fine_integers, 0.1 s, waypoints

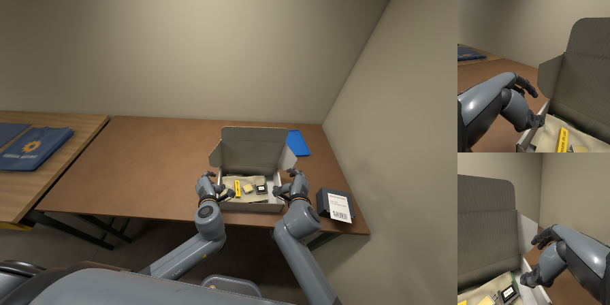R 497 -148 188, 55 35 -76, 73 -64 24, 69, tips 17 6 124, 28 92 125, 6 92 124, -17 93 121. L 467 110 166, 65 -30 -70, -54 -83 -15, 25, tips 17 -18 124, 26 -75 125, 6 -44 75, -13 -40 67. Base. Head 9 49. Camera 127 11 745, 65 10 -75, 15 -99 0
49654,-14757,18757,-25747,-12992,-10688,6930,1675,612,12361,2769,9200,12498,560,9184,12446,-1672,9293,12085,46732,11021,16555,26795,-8873,11720,2499,1695,-1789,12367,2608,-7494,12476,560,-4382,7455,-1310,-4021,6669,0,0,0,1508,8517

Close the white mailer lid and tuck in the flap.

49353,-13911,21058,-26341,-14626,-9589,5129,1675,1312,12361,2669,8100,12498,560,7984,12446,-1572,8093,12085,46334,11990,17293,26858,-9386,11405,2563,1703,-1737,12365,2626,-7523,12474,560,-4362,7460,-1341,-4021,6501,34,0,-1,1596,8508
